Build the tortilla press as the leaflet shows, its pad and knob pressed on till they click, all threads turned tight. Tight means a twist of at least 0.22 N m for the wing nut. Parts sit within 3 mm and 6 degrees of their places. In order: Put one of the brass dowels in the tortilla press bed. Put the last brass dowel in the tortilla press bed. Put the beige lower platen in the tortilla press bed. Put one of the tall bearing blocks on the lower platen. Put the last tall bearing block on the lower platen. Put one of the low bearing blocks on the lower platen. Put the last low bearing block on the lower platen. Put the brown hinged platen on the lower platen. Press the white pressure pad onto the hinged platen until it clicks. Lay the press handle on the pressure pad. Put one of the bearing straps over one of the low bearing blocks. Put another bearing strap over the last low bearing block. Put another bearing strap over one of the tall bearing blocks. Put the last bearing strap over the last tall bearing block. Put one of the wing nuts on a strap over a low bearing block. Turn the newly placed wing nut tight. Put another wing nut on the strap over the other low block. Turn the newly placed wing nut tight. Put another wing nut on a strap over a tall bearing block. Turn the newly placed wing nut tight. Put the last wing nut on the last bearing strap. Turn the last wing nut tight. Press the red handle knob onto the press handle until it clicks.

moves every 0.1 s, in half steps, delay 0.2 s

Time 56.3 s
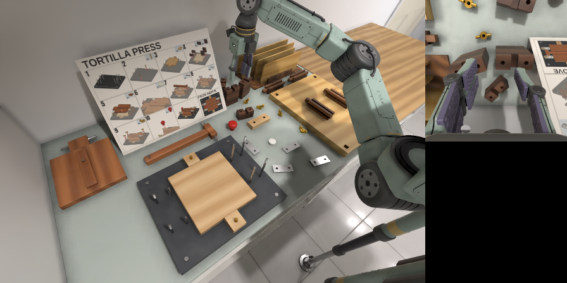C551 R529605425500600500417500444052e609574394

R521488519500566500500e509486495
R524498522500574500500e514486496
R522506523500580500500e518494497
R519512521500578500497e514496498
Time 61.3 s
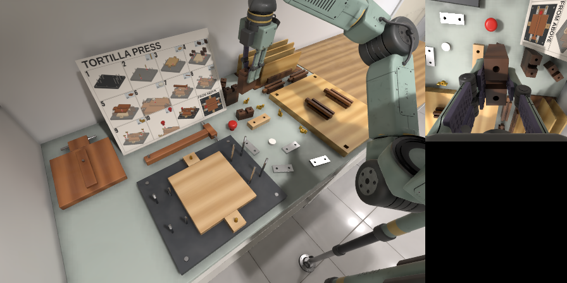C551 R531584388500600500436500577025e614555385

R479500383497510500500e463496498
R478500390497508500500e455504502
R481502400499506502500e454502499
R484508415499504502500e458502497
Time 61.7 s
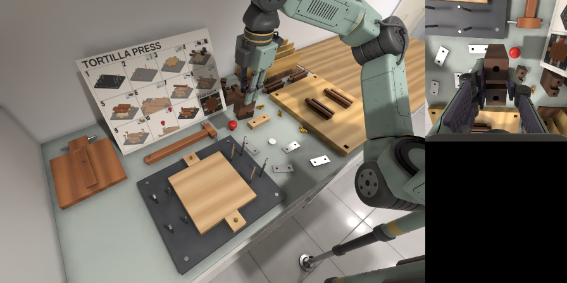C551 R526584363501600500442500582025e606555385

R489512437498504499500e459516506
R493520461e470522512
R496526486
R500516497
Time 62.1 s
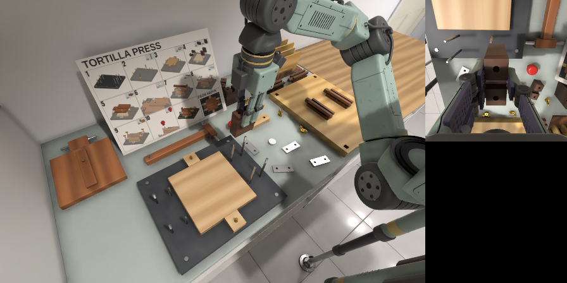C551 R523586346501600500445500583025e598557385

hold
R500500500
hold
hold
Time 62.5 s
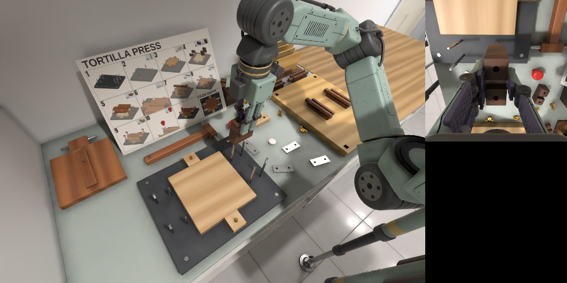C551 R523589345501600500445501583025e598558386

R500502500
R500504500499500502500
R500506500
R500506500
R500506500
R500506500
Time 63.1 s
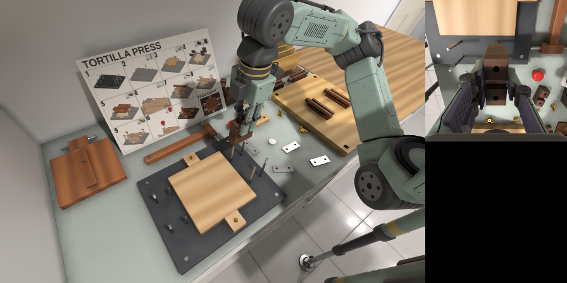C551 R523590345500600499445501583025e598559387

R500508500
R500508500
hold
hold
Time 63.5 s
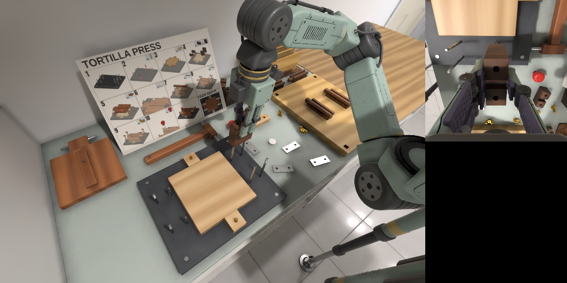C551 R523592345500600499445501583025e598560387

R500500500
hold
R500502500
R500510500
R500520500
R500532500
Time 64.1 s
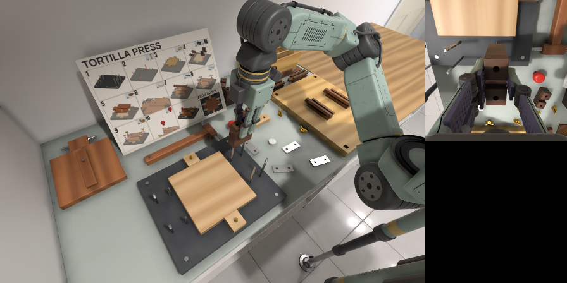C551 R523593345500600499445501583025e598560387

R500542500e505514507
R500550500e507516508
R500558500
R500560500
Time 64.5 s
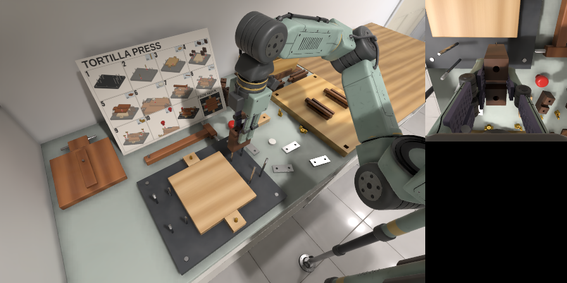C551 R523600345500600499445501583025e599564389

R500556500
R500538500
R500520500
R500508500
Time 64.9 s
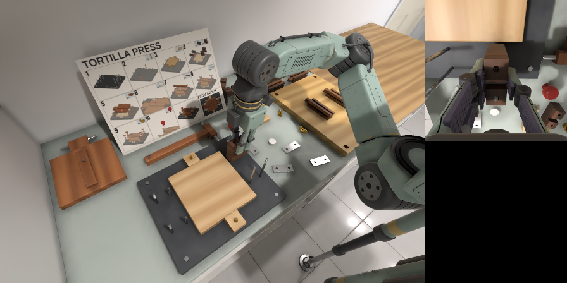C551 R523613345500600499445501583025e599569392

R500506500500500500513
hold
hold
hold
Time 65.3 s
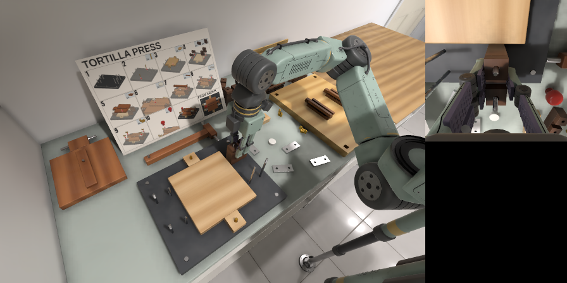C551 R523615345500600499445501583025e599570392

hold
hold
hold
hold
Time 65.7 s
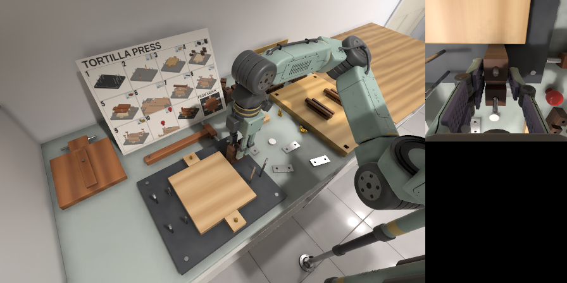C551 R523615345500600499445501583038e599570392

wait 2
R500482500e501484493
R499462502
R501440506
R499426517
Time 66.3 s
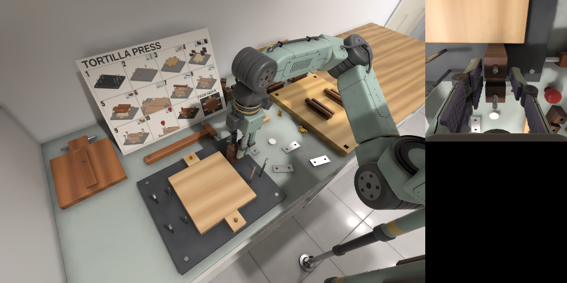C551 R523609345500600499445501583038e600568391

R500434551e513482493
R501454585501500498503e526494500
R502478607e529512508
R501494614502500501504e524522512
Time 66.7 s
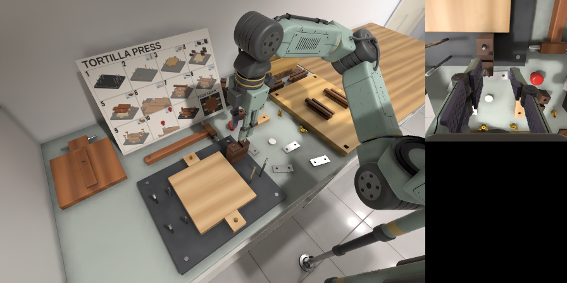C551 R523597356500600499445501583038e602564390

R501502614e520522511
R501502617e514518508
R501502617e508514506
R502502615e502512504
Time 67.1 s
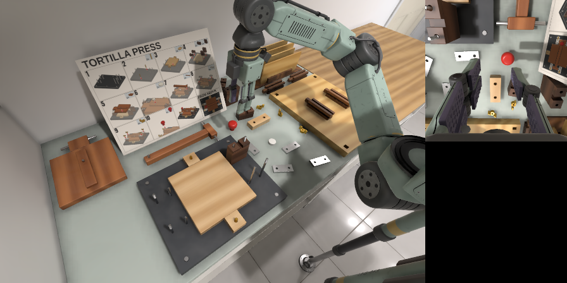C551 R523596381500600499445501583042e607569392

R501502617e500494497
R501504614e498482493
R502516602e490494500
R501534585e491514505
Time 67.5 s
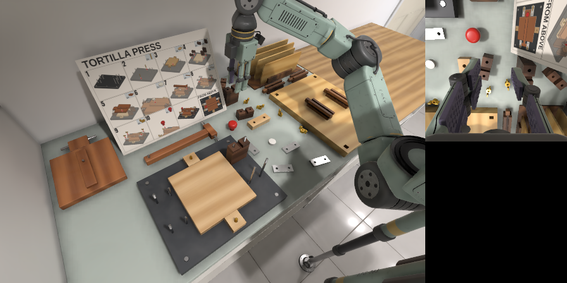C551 R523597405500600499445501583042e606569392

R499548561e495524509
R500550536e502524510
R499544517
R501532506
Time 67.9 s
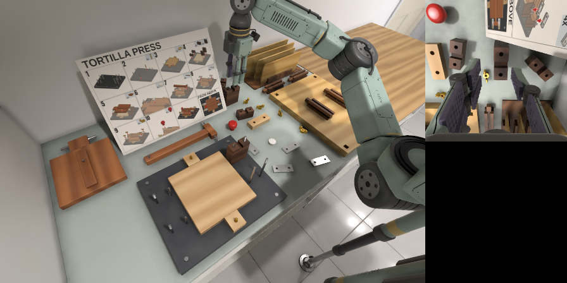C551 R524606419500600499445501583042e605573393

R499516502
hold
R498500499
hold
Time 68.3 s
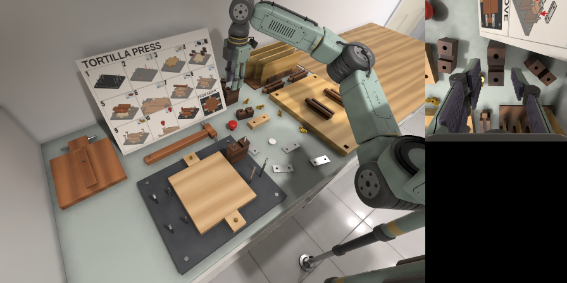C551 R523610420500600500445500583042e606575394

hold
hold
R500514500
R502530501
R502542501
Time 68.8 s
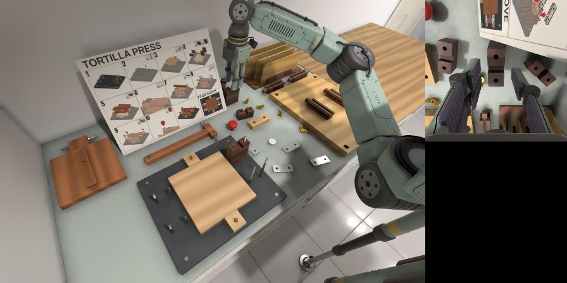C551 R523612420500600500445500583042e606576394

R500544500
R498534499e505512504
R500522500e500506503
R500510500e499502502
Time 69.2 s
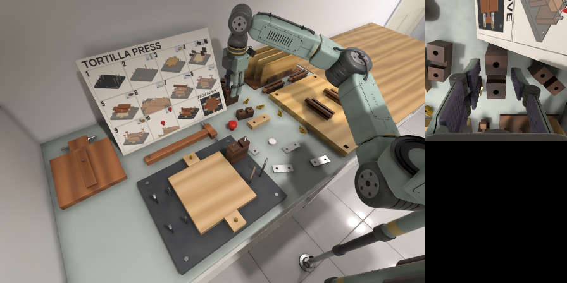C551 R523620420500600500445500583042e608580396

R500504500500500500500
hold
R500498500500500500460
R500498500500500500460
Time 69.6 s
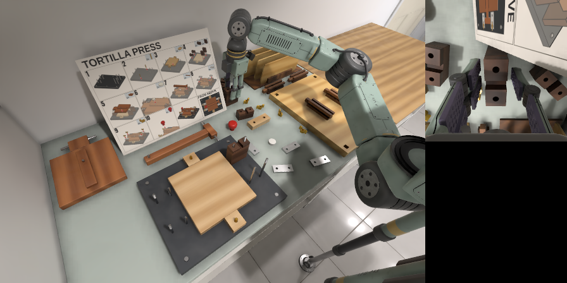C551 R523621420500600500445500583042e608580396

R500500500500500500460
hold
hold
hold
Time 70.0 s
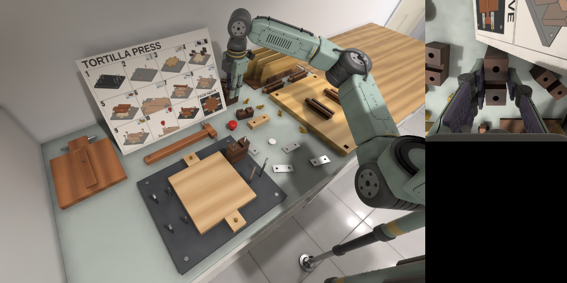C551 R523621420500600500445500583026e608580396

hold
hold
hold
hold
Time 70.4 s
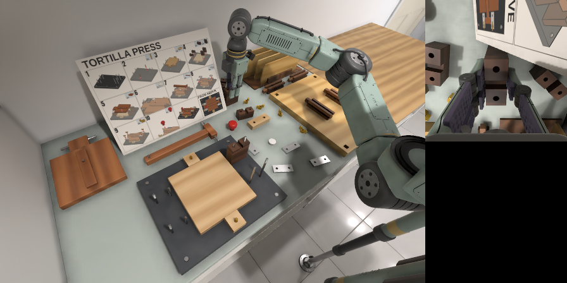C551 R523621420500600500445500583025e608580396

R500482500
R500462500
R501434498
R500412497e481454485
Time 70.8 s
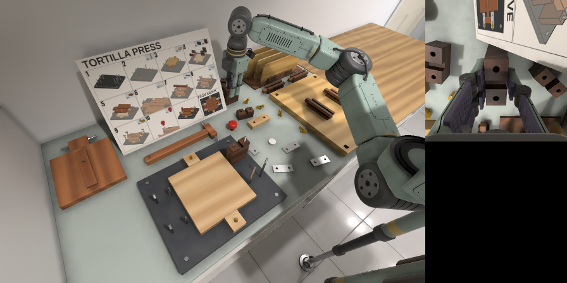C551 R523617420500600500445500583025e607579395

R499394494e475442480
R500386487e473440476
R504400467e485448477
R508422442e502458481
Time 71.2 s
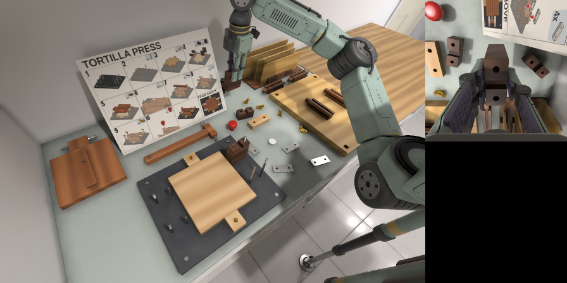C551 R524592418500600500445500583025e603568391

R511456414e523472488
R514488390e535486495
R515502379e534490496
R517502377e527488496
